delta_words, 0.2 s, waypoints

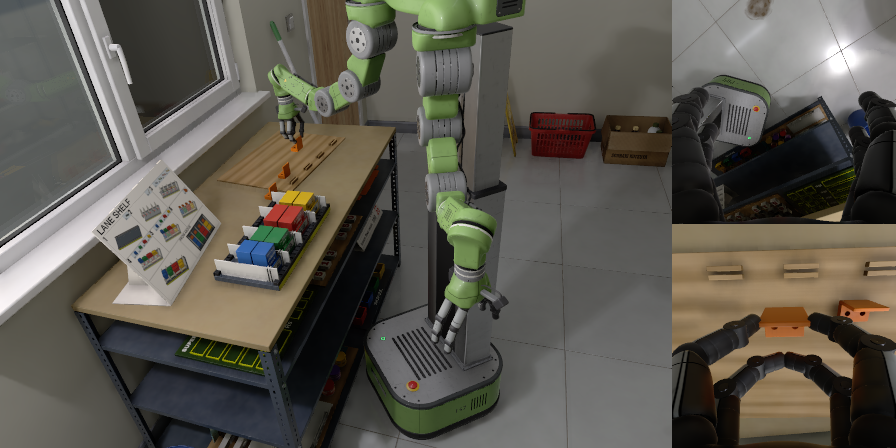R -258 828 1880, 7 100 -3, -44 0 -90, 39, tips 18 -27 146, 18 28 146, -18 5 139, -18 -5 139. L 199 812 764, 0 100 0, -81 0 -58, 126, tips 18 74 147, 18 -74 147, -18 -74 147, -18 74 147. Base. Camera 957, -6 56 83, 99 10 0

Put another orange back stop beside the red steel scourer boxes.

R left 10 up 15 near 61 tipnear 1 ccw 1 close 15t500533486i500454477m500482490r500518490 L right 0 tipaway 0 B500500500
